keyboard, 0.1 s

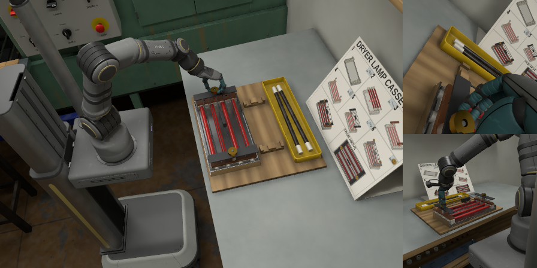R -74 907 930, -2 100 1, 98 2 -18, 22, tips 11 21 104, 21 55 105, 5 55 104. Base. Camera 1009, -11 78 62, 99 13 0

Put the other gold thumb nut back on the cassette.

> e12 x15
